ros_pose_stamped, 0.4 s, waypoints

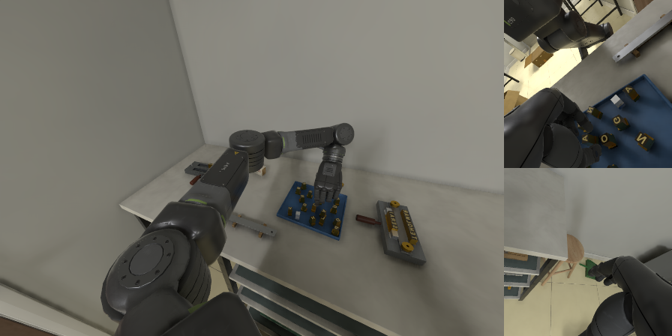R 321 -389 241, 0 0 -100, 100 0 0, 96, tips 15 -12 123, 21 106 124, 4 106 125, -13 107 122, -28 104 102. L 484 301 65, -1 -1 -100, 87 49 -1, 9, tips 15 -30 124, 15 -64 126, 6 -43 74, -10 -41 66, -21 -39 59. Base. Head 56 32. Camera 86 73 500, 43 70 -57, 82 -57 -7
right_pose: {position: {x: 0.3206, y: -0.3887, z: 0.2406}, orientation: {x: -0.706, y: -0.708, z: 0.000, w: 0.001}}
right_gripper: {position: 0.0960}
right_thumb: {thumb_x: 0.0150, thumb_y: -0.0120, thumb_z: 0.1231}
right_index: {index_x: 0.0211, index_y: 0.1056, index_z: 0.1242}
right_middle: {middle_x: 0.0040, middle_y: 0.1063, middle_z: 0.1253}
right_ring: {ring_x: -0.0125, ring_y: 0.1067, ring_z: 0.1216}
right_little: {little_x: -0.0281, little_y: 0.1044, little_z: 0.1022}
left_pose: {position: {x: 0.4839, y: 0.3006, z: 0.0648}, orientation: {x: -0.507, y: -0.862, z: 0.004, w: 0.001}}
left_gripper: {position: 0.0093}
left_thumb: {thumb_x: 0.0147, thumb_y: -0.0295, thumb_z: 0.1240}
left_index: {index_x: 0.0150, index_y: -0.0644, index_z: 0.1256}
left_middle: {middle_x: 0.0062, middle_y: -0.0433, middle_z: 0.0742}
left_ring: {ring_x: -0.0102, ring_y: -0.0407, ring_z: 0.0659}
left_little: {little_x: -0.0213, little_y: -0.0392, little_z: 0.0593}
base: {forward: 0.0000, left: 0.0000, turn_left: 0.000}
head: {pan: 0.969, tilt: 0.561}

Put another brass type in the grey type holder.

right_pose: {position: {x: 0.3206, y: -0.3888, z: 0.2406}, orientation: {x: -0.706, y: -0.708, z: 0.000, w: 0.000}}
left_pose: {position: {x: 0.4806, y: 0.3081, z: 0.0352}, orientation: {x: -0.546, y: -0.838, z: 0.000, w: 0.001}}
left_thumb: {thumb_x: 0.0154, thumb_y: -0.0301, thumb_z: 0.1248}
left_index: {index_x: 0.0146, index_y: -0.0640, index_z: 0.1255}
left_middle: {middle_x: 0.0061, middle_y: -0.0434, middle_z: 0.0744}
left_little: {little_x: -0.0217, little_y: -0.0395, little_z: 0.0592}
